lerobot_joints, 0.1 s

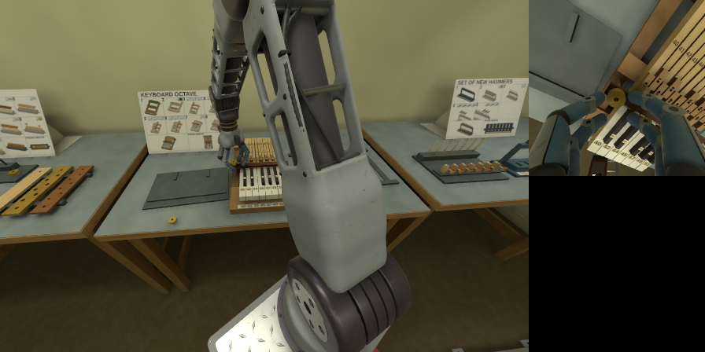R joints 9 31 104 -1 49 78, 810 -84 101, -8 0 -100, 7 -100 0, 31, tips 18 -24 146, 18 24 146, -18 23 147, -18 -23 147. Torso joints 385. Base. Head -35 43. Camera 289 142 542, 60 -42 -68, -58 -82 0
{"j1.pos": 8.9, "j2.pos": 30.5, "j3.pos": 104.5, "j4.pos": -1.0, "j5.pos": 49.3, "j6.pos": 77.9, "grip.pos": 25, "thumb_x.pos": 18.1, "thumb_y.pos": -23.7, "thumb_z.pos": 146.4, "index_x.pos": 18.4, "index_y.pos": 23.7, "index_z.pos": 146.3, "middle_x.pos": -18.4, "middle_y.pos": 23.0, "middle_z.pos": 146.7, "ring_x.pos": -18.4, "ring_y.pos": -23.0, "ring_z.pos": 146.6, "t1.pos": 384.8, "forward.pos": 0.0, "left.pos": 0.0, "turn_left.pos": 0.0, "pan.pos": -35.2, "tilt.pos": 42.5}

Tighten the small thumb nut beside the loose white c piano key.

{"j1.pos": 8.7, "j2.pos": 30.5, "j3.pos": 104.5, "j4.pos": -3.8, "j5.pos": 48.3, "j6.pos": 49.5, "grip.pos": 25, "thumb_x.pos": 18.1, "thumb_y.pos": -24.2, "thumb_z.pos": 146.4, "index_x.pos": 18.4, "index_y.pos": 23.2, "index_z.pos": 146.4, "middle_x.pos": -18.4, "middle_y.pos": 22.8, "middle_z.pos": 146.5, "ring_x.pos": -18.4, "ring_y.pos": -23.3, "ring_z.pos": 146.5, "t1.pos": 384.8, "forward.pos": 0.0, "left.pos": 0.0, "turn_left.pos": 0.0, "pan.pos": -35.2, "tilt.pos": 42.5}
